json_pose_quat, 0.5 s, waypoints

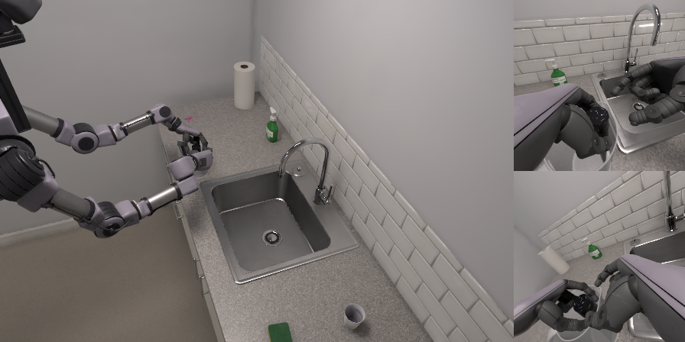R 652 2 180, 25 85 -46, 93 -35 -14, 29, tips 15 16 124, 23 77 126, 5 43 75, -11 40 66, -27 37 60. L 666 47 136, -12 -50 -86, -96 27 -2, 33, tips 15 -23 124, 22 -69 125, 5 -73 126, -12 -43 56, -28 -40 51. Base. Camera 66 -1089 1221, 46 56 -68, 79 -61 3
{"right": {"position": [0.652, 0.002, 0.180], "rotation": [0.343, -0.723, -0.456, -0.389], "gripper": 0.029, "thumb": [0.015, 0.016, 0.124], "index": [0.023, 0.077, 0.126], "middle": [0.005, 0.043, 0.075], "ring": [-0.011, 0.040, 0.066], "little": [-0.027, 0.037, 0.060]}, "left": {"position": [0.666, 0.047, 0.136], "rotation": [0.207, 0.582, -0.768, 0.169], "gripper": 0.033, "thumb": [0.015, -0.023, 0.124], "index": [0.022, -0.069, 0.125], "middle": [0.005, -0.073, 0.126], "ring": [-0.012, -0.043, 0.056], "little": [-0.028, -0.040, 0.051]}, "base": [0.000, 0.000, 0.000]}

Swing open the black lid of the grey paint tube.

{"right": {"position": [0.652, 0.002, 0.181], "gripper": 0.028, "middle": [0.005, 0.044, 0.075]}, "left": {"position": [0.666, 0.046, 0.132], "rotation": [0.181, 0.588, -0.774, 0.151], "gripper": 0.018, "thumb": [0.015, -0.030, 0.123], "index": [0.022, -0.068, 0.125], "middle": [0.005, -0.067, 0.124]}}
